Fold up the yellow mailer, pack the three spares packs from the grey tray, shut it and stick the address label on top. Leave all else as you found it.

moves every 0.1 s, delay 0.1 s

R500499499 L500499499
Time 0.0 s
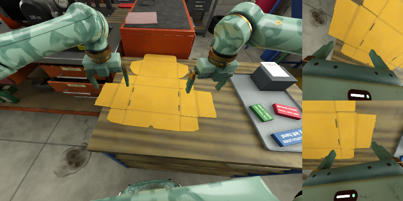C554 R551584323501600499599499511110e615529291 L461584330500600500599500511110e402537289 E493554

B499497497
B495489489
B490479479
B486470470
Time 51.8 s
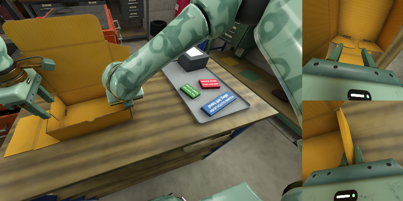C550 R475592327484588545594501533014e545506313 L415576306499600504532505405057e374535246 E484550

hold
R503515505502501500500
R503515505
hold
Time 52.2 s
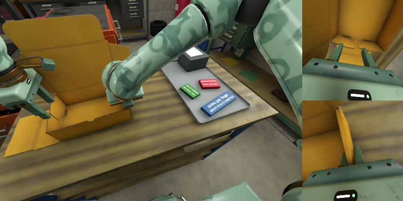C550 R475592326484589543594501533014e545506313 L415576306499600504532505405057e374535246 E484550

hold
R503513505504501500494 L505510502
R502512504 L510508504
R501510503 L511501504
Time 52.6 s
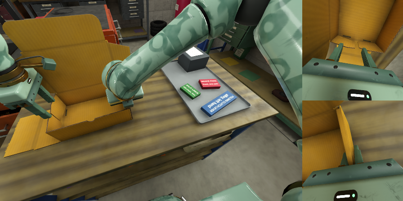C550 R475592326484589542594501534010e545506313 L416576306498600504533504406057e375535247 E484550

R501509502 L507493501497499499500
R500507502 L495486493498491499500
R499506501504502501497 L485483485499482499496
L479491484499474498500
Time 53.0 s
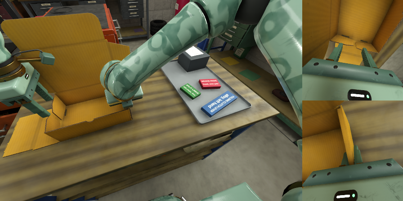C550 R475592325485589543594500534009e545505312 L416572304499600502541502409058e375531247 E484550

L476500487498469498500
R499506501 L473506489499466498500
L471510489499464498500
L472511489499463498500
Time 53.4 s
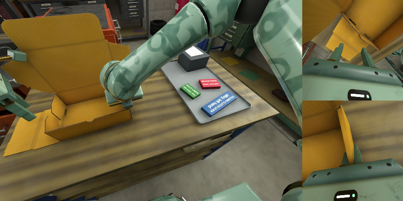C550 R475592325485589543594500534009e544505312 L406572298502600501578499438054e371529237 E484550

L473511491500464498500
L475513492500466498500
L477517491499467498500
L478523492498467498500
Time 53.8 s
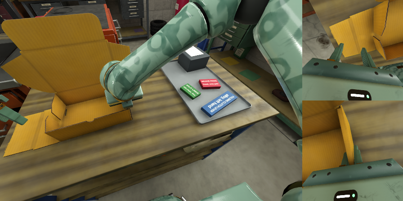C550 R475592325485589543594500534009e544505312 L394577294505600502599495487054e368531227 E484550

L480528493499468498500
L485528494499475498500
L491524496499483498500
L496520499500491499500
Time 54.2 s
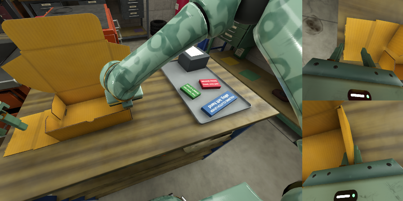C550 R475592325485589543594500534009e544505312 L387588291508600502595492529054e366534220 E484550

L500516501
L504509502500500500500
L507504502
L510504503
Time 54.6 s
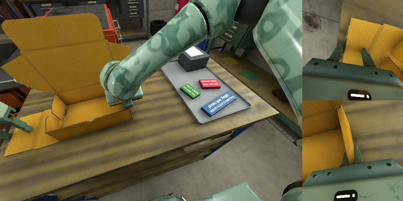C550 R475592326485589543594500534009e544506312 L387593291507600503594493535056e366536220 E484550

R499506501 L512504504
hold
hold
L506497502501501496500
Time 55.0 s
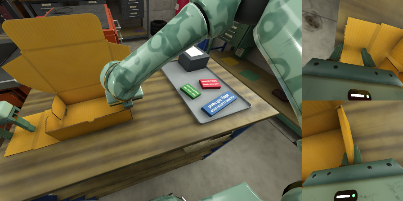C550 R475592326485589543594499534009e545506312 L388593292505600502594495535056e366536222 E484550

L506491502502501494500
L507485503502501494500
L510481503502501494500
L515477505503500492500
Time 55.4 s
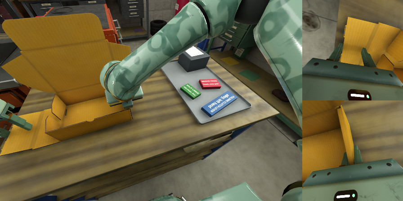C550 R475592325485589543594499533009e545505312 L389589292509600503593490534057e366535220 E484550

L520474506503500491500
L526476508503500491500
L529481510503501491500
L524486509503501492500
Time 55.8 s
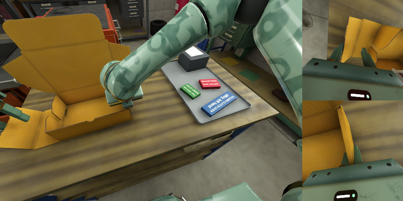C550 R475592325485589543594500533009e544506312 L396579294518598507592480534055e366533221 E484550

L516491506502500493500
L501496501502500494500
L487500496503500493500
L477505492504500491500
